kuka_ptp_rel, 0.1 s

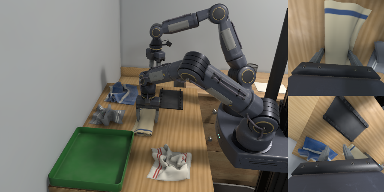R joints -17 29 -21 80 -11 72 -42, 517 -245 171, 0 0 -100, -70 72 0, 44. L joints -9 58 23 79 -44 63 -41, 525 10 14, 0 0 -100, 100 -1 0, 79. Torso joints 485. Base. Camera 418 1105 706, 10 -88 -46, -99 -13 2

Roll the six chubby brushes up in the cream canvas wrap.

L: GRIP(75.9)
